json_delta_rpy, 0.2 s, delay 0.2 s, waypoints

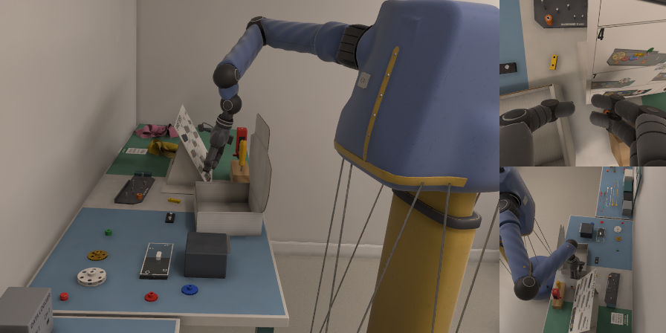R 504 -462 114, 23 -14 -96, -40 -92 4, 23, tips 0 -24 159, 15 22 160, -15 22 160. Camera 839 1090 666, -29 -90 -32, -96 28 8

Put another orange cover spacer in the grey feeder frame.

{"arm": {"position": {"x": -58.8, "y": -60.1, "z": -72.2}, "rotation": {"roll": 5.7, "pitch": 14.2, "yaw": 10.6}, "thumb": {"thumb_x": 0.0, "thumb_y": -0.4, "thumb_z": 0.0}, "index": {"index_x": 0.0, "index_y": 0.1, "index_z": -0.1}, "middle": {"middle_x": 0.0, "middle_y": 0.1, "middle_z": -0.1}}}
